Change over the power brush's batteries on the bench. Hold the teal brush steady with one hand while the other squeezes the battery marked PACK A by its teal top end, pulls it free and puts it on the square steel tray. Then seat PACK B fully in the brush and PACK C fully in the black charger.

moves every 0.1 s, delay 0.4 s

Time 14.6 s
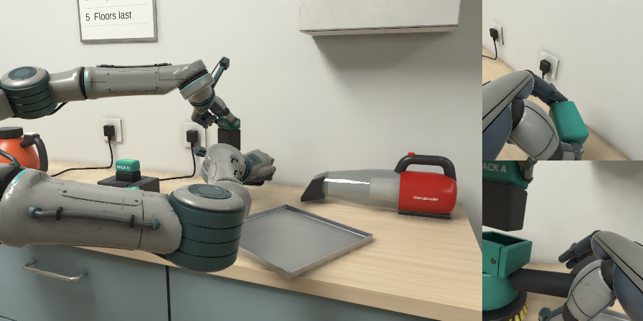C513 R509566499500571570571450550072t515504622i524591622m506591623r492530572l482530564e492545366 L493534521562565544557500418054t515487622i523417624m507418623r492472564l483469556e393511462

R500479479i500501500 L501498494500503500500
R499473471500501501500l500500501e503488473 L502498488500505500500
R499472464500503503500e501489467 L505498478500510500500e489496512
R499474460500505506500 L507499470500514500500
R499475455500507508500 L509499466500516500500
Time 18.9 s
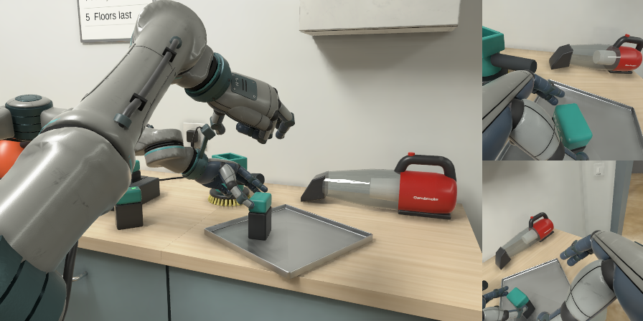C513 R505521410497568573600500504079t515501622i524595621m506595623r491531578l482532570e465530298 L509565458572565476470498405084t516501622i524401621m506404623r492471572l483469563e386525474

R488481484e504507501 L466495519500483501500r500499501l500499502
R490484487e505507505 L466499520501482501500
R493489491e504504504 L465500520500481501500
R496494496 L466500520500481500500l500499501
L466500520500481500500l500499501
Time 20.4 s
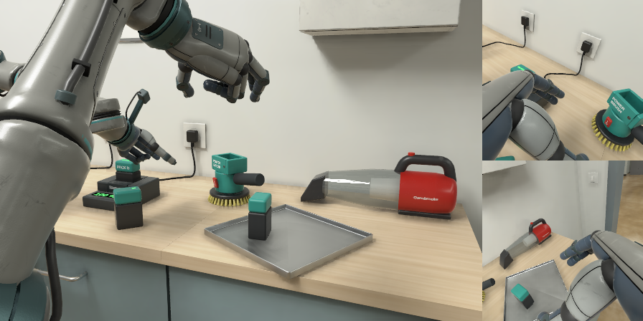C513 R495506398497568573600500504079t515501622i524595621m506595623r491531578l482532570e463533297 L454551489565565539552499415084t515502622i523403621m506403623r492468578l482468570e360500481

L467499521501481500500
L467499521501481501500
L469499520500481501500
L473499518500483500500
L479500514500487500500
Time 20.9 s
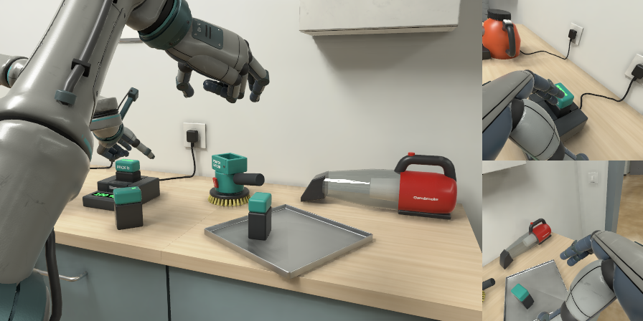C513 R495506398497568573600500504079t515501622i524595621m506595623r491531578l482532570e463533297 L435551501548565559578499437084t515502622i523403621m506403623r492468578l482468570e355495480

L486500509500492501500
L493500504500496501500
hold
hold
hold
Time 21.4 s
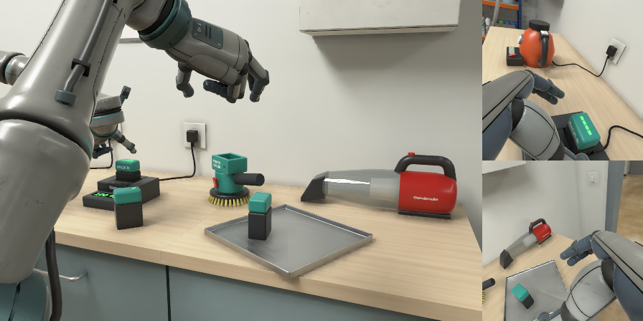C513 R495506398497568573600500504079t515501622i524595621m506595623r491531578l482532570e463533297 L419550511528565570593500463084t515502622i523403621m506403623r492468578l482468570e351492479

L502505505500501499500
L503511511t500496500i500504501m500504500
L505517516500501500500t500495500i500507501m500503500l501500500e501516510
L506520518500502500500t500496500i500504501m500504500e504518510
L506519517m500502500
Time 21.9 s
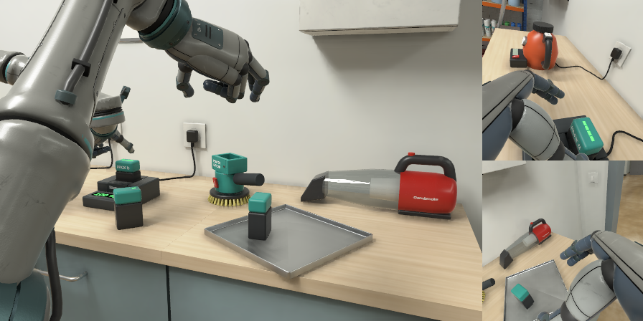C513 R495506398497568573600500504079t515501622i524595621m506595623r491531578l482532570e463533297 L418550512527565571593500464084t515502622i523403621m506403623r492468578l482468570e351492479

L506517515m500501500l500499501
L505513511
L504511509
L502506505
hold
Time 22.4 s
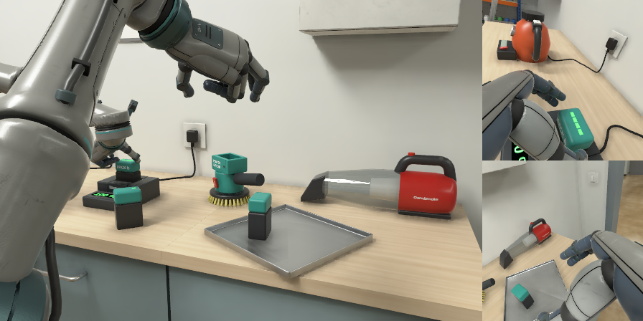C513 R495506398497568573600500504079t515501622i524595621m506595623r491531578l482532570e463533297 L421560520528565570593500463074t515497622i523408622m506407623r492468578l482468570e353499483

L500500500
hold
Lt500495500i500510501m500505500
hold
Lm500505500
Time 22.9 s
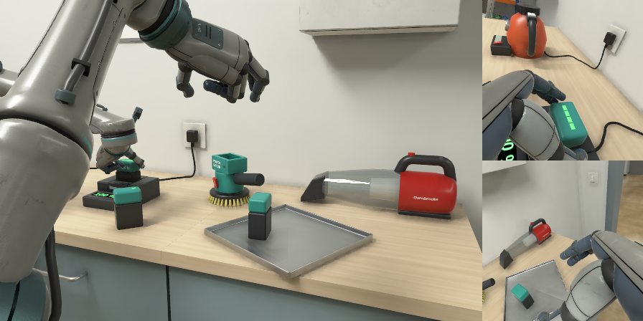C513 R495506398497568573600500504079t515501622i524595621m506595623r491531578l482532570e463533297 L423563524529565570593500462074t515497622i523408622m506407623r492468578l482467571e354503484

Lt500497500i500499500m500505500
Li500498500m500505500
Lt500498500m500505500
Lt500497500m500505500
Lt500496500i500499500m501500500
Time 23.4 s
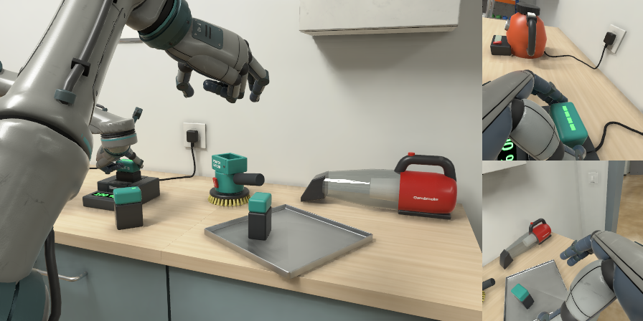C513 R495506398497568573600500504079t515501622i524595621m506595623r491531578l482532570e463533297 L423564524529565570593500462063t515492622i523416623m506413623r492468578l482467571e354503484

Lt500496500m500499500
Lt500490499i500505500m500506499r500501498l501500499
Lt501478496i499512500m499513498r500501496l501501496
R500500500 Lt502469492i499516500m499519496
Lr500501496l502501496
Lt503469492i499514500m500519496r500501496l502500496
L500499500i499514499r500501496l502500496
